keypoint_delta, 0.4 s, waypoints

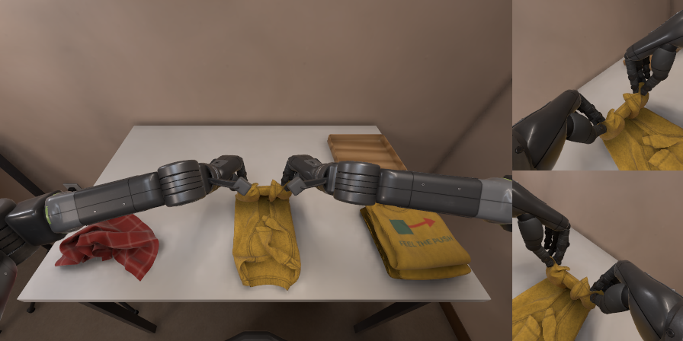R 83 445 375, -26 95 17, -25 -24 94, 0, tips 15 40 124, 22 52 126, 2 49 125, -13 47 122, -28 49 109. L -37 445 374, 26 95 17, -24 24 -94, 0, tips 16 -36 125, 21 -51 126, 6 -52 126, -13 -47 122, -28 -49 109. Base. Head 0 42. Camera 1348, 0 72 69, 100 0 0

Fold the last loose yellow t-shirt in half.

R500523450500499501500499501t506539476i497475487m503490494r500501499l500500500 L501523450501499506498501497t505456475i497526487m499513493r500500500l500500500 B500500500 E499500
